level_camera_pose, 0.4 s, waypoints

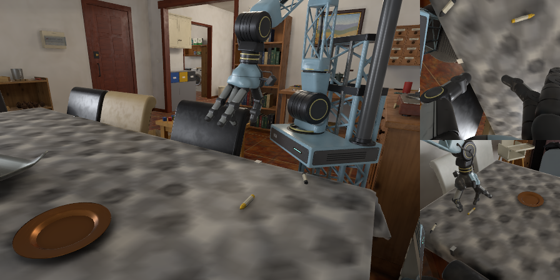R 112 183 797, -5 100 6, -78 0 -62, 65, tips 0 -53 176, 30 122 160, 0 35 178, -30 122 160. Camera 393, 0 31 95, 100 -1 0
R528546449495600506422500438065t500500500i500500500m500500500r500500500

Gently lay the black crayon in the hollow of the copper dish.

R547554447498600509406501465045t500517500i500503497m500496500r500503497
